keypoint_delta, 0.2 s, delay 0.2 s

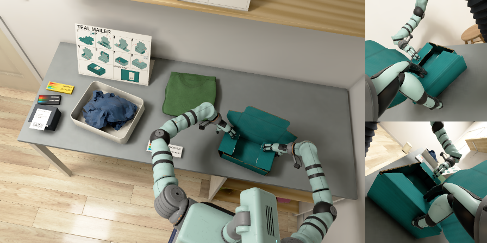R 526 1425 514, -17 98 8, -90 -19 38, 53, tips 13 5 104, 18 69 105, 3 71 106. L 296 1417 605, 19 98 -8, -89 21 40, 70, tips 13 2 104, 18 -81 105, 4 -80 105. Base. Camera 1496, 5 90 43, 100 -5 0

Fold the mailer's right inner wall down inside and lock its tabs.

R489512506515492492549515477t500502500i500480500m500479499 L501503500502498498495502502t500499501i500500500m499500500 B500500500
